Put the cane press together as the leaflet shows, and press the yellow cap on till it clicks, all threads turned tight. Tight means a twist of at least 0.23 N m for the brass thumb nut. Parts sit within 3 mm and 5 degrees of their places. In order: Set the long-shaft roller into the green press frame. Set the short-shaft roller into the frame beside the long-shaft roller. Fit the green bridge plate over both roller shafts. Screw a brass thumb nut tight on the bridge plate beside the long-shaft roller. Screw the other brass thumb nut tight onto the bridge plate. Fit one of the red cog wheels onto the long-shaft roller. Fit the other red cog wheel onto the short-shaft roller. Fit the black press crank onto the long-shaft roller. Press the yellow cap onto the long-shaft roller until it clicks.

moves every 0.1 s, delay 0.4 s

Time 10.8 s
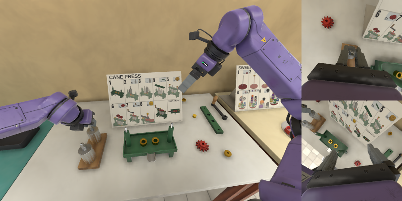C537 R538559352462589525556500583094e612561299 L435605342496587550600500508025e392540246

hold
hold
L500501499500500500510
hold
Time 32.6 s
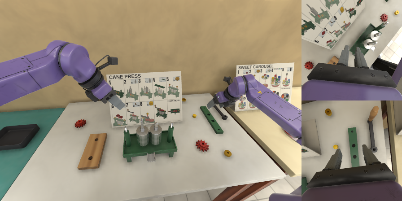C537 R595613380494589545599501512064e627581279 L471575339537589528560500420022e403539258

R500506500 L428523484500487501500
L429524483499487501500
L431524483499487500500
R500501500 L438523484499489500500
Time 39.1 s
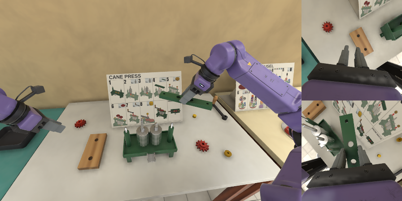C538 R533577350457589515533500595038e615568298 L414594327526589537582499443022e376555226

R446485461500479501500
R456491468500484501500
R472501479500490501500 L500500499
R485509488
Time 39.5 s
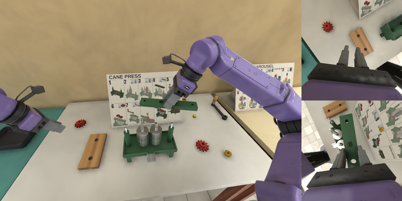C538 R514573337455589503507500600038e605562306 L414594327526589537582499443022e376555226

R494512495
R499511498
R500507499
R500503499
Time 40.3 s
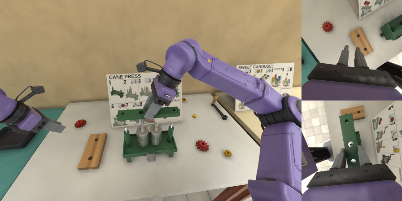C538 R500576328454589495489500599038e599562311 L414594327526589537582499443022e376555226

hold
hold
hold
hold
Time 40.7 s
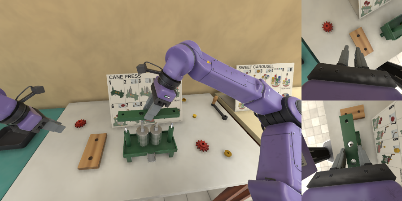C538 R500576328454589495489500599038e599562311 L414594327526589537582499443022e376555226

hold
R500496498
hold
hold
R501497499
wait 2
R501499499
R501501499501499500500
R501503499
R501504499
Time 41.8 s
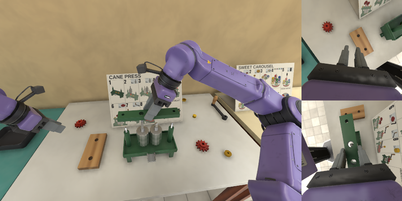C538 R500576327454589495489500599038e599562311 L414594327526589537582499443022e376555226

R501504499
R501505499
R501505499
R500505499
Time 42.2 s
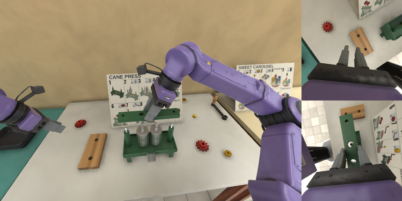C537 R500578327455589495488500599038e599562311 L414594327526589537582499443022e376555226

R500505499
R500505499
R501505499
R501505499
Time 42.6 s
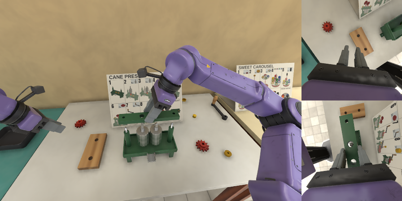C538 R500580327455589495488500599038e600563310 L414594327526589537582499443022e376555226

R501505499
R501505499
R500505499
R500505500
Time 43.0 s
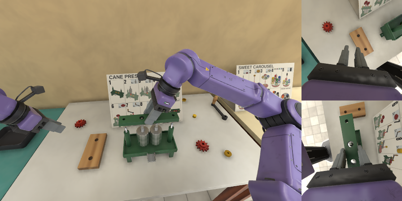C538 R500582327455589495488500599038e600564310 L414594327526589537582499443022e376555226

R500505500
R501504500
R501504499
R501504499
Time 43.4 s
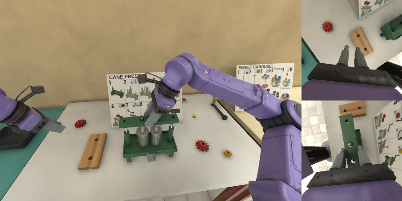C537 R500585327455589495488500599038e601565310 L414594327526589537582499443022e376555226

R501505499
R500505499
R500505499
R501505499
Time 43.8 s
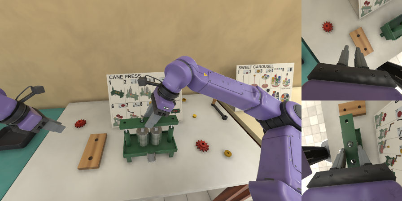C538 R500587327455589495488500599038e601566310 L414594327526589537582499443022e376555226

R501505499
R501505499
R501505500
R501505500
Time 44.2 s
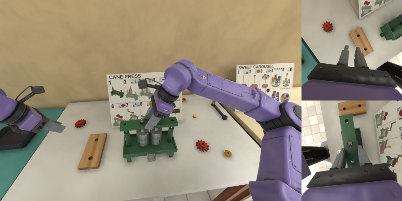C538 R500589327455589495488500599038e602567310 L414594327526589537582499443022e376555226

R501505500
R502505499
R502505499
R502505499
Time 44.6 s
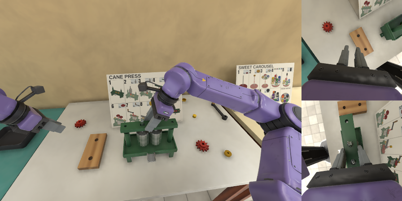C537 R500591327455589495488500599038e602568310 L414594327526589537582499443022e376555226

R502505500
R502505500
R502503500
hold
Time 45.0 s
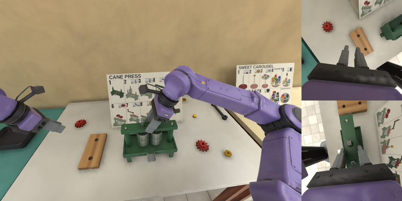C537 R500594327454589495488500599038e603569310 L414594327526589537582499443022e376555226

hold
R501499499
hold
hold
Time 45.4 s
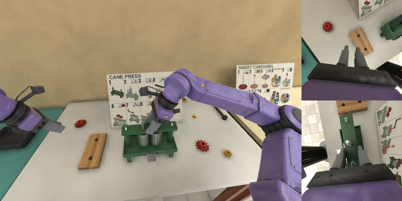C537 R500596328455589495488499599038e604569310 L414594327526589537582499443022e376555227

R501497500
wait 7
R501497499500500500512
R500500499
R500501499
R500496500
R500485500
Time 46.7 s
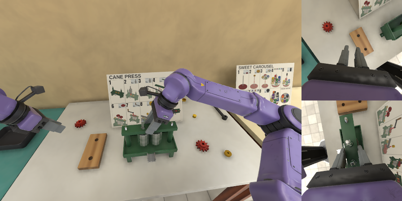C537 R500595328455589495488500599050e603569310 L414594327526589537582499443022e376555226

R503468501
R508451502
R518443508
R531443515
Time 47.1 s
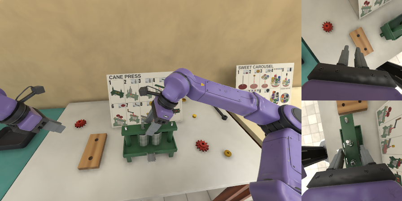C537 R500594328455589495488500599050e603568310 L414594327526589537582499443022e376555227

R544455524500501500500
R554470531500503500500
R560486537500508501500
R561499542500515501500
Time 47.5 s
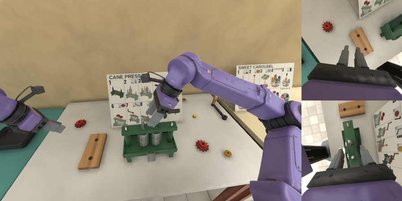C537 R503582329455589495488500599050e602565309 L414594327526589537582499443022e376555227

R561508545500520501500
R560514548500524501500
R558518550500525501500
R556520552500526501500
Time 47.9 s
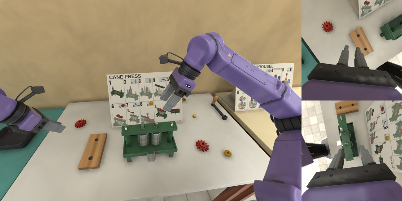C537 R520572339454589498494499600050e609564303 L414594327526589537582499443022e376555227

R554522554501527501500
R551523556501527501500
R549524558501527501500
R546524560501526502500
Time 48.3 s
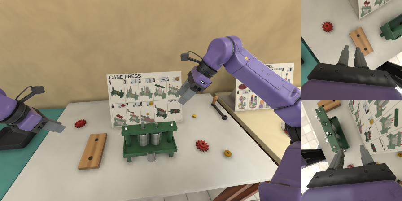C537 R536576352453588508516500599050e615567298 L414594327526589537582499443022e376555227

R543524563501526502500
R540524565502527501500
R535524568502527501500e487504518
R530522570502527501500
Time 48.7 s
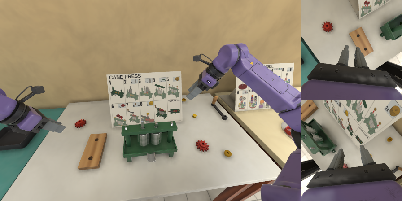C537 R553583371456587522545500589050e618571295 L414594327526589537582499443022e376555227

R523521572502527501500
R517521574502527501500
R509523575503527501500
R501525574503527500500
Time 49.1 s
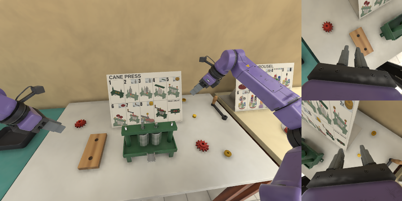C537 R564590390462586534567500574050e615572299 L414594327526589538582499443022e376555227

R494533568503527500500
R489542559503526500500
R489548544503523500500
R491548529503517500500
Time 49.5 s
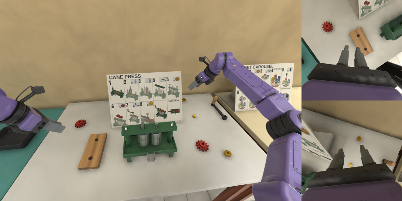C537 R568595409470585543583501556050e608571306 L414594327526589538582499443022e376555227

R494542516
R496534507
R497526503501502500500
R498520501
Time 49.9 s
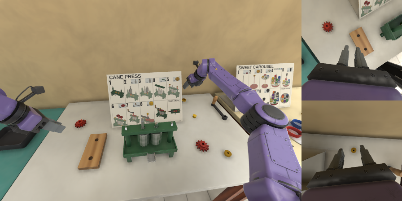C537 R566609427483584551595500532050e592574317 L414594327526589537582499443022e376555226

R499513500
R500509500
hold
hold
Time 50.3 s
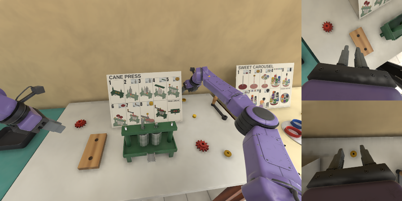C537 R565618429485584553596500527050e591578318 L414594327526589537582499443022e376555227

hold
hold
hold
hold
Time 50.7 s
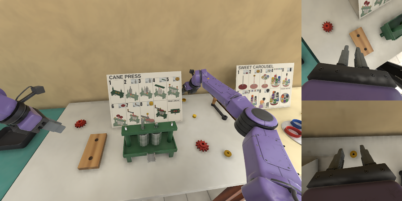C537 R565620429485584553596500527050e591578318 L414594327526589537582499443022e376555227

R500500500
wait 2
R501509499500504500497
R501518498499507500500
R502529497499508500500
R501535498499507500500
R501532498
R501525499500502500496
R500515499
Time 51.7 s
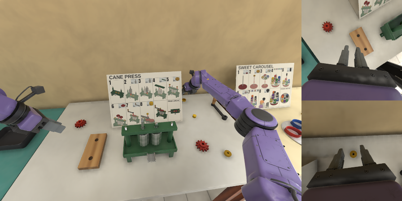C537 R565623429487584553597500523050e592580318 L414594327526589537582499443022e376555227

hold
R500503500
R500501500500500500460
R500500500500500500460
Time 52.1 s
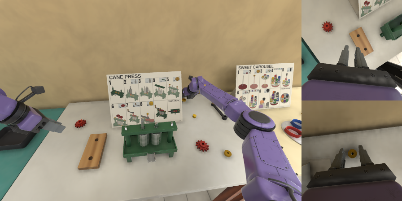C537 R565632428490584553598500519043e592583318 L414594327526589537582499443022e376555227

R500500500500500500490
R500500500500500500490
R500500500500500500490
hold
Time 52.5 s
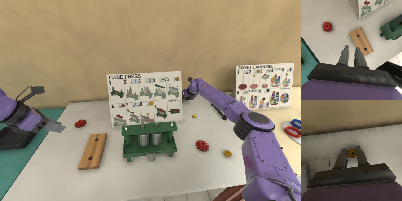C537 R566634428490584553598500519029e592583318 L414594327526589537582499443022e376555227

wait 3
R500492500
R500482500
R502467499500499500500
R504455496500497500500
R509443489500495500500
R514437481500494500500
R517438468500493500500
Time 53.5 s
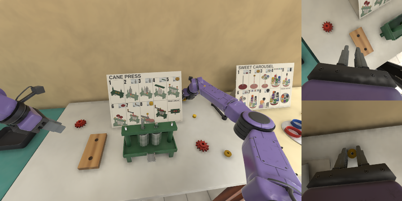C537 R566630428490584553598500519029e592581318 L414594327526589537582499443022e376555226

R516442456500492500500
R509450445500492501500
R500456438499492501500
R488461435499492500500
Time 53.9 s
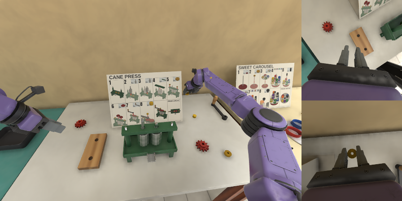C537 R569613424487584553597500524029e598575314 L414594327526589537582499443022e376555227

R478465434499492500500
R469468435499491500500e522501475
R462470437499491500500e516502481
R457471439499491500500
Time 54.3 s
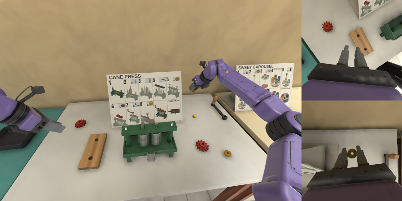C537 R570598408483583552595500532029e611572303 L414594327526589537582499443022e376555227

R453472442499492500500
R450472444499492500500
R447473446499492500500
R444474447499492500500
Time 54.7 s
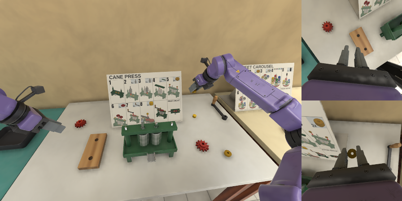C537 R560589389478584550592500540029e617572296 L414594327526589537582499443022e376555227

R443475449499492500500
R441476450499492500500
R440477451499492500500
R438478453500491500500
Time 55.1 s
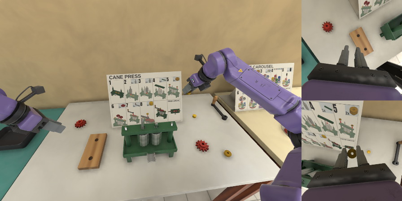C537 R545581373474584548588500547029e617570296 L414594327526589537582499443022e376555227

R438479454500491500500e472481522
R437481455500491500500e467479523
R436483456500492501500
R434486456499492501500
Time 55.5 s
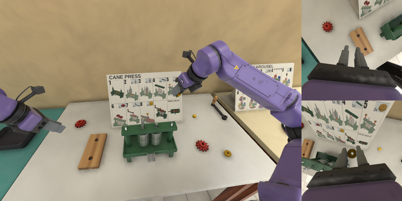C537 R530574360471584546585500553029e613566299 L414594327526589537582499443022e376555227

R433490457499492501500
R433495458
R434502460500496500500
R437515463
